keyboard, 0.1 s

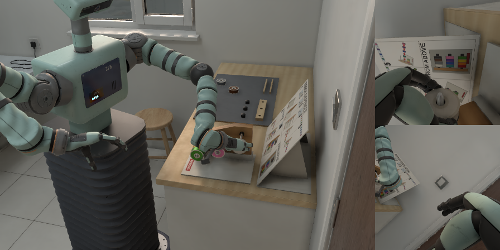R -231 536 761, 49 86 11, 85 -50 18, 81, tips 13 -10 103, 18 89 104, 3 90 105. L 154 749 1097, 21 61 77, -97 3 24, 50, tips 13 -13 104, 18 -76 107, 3 -74 106. Base. Camera 875, -2 51 86, 100 5 0

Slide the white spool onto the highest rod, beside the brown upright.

L> d4 w17 x15
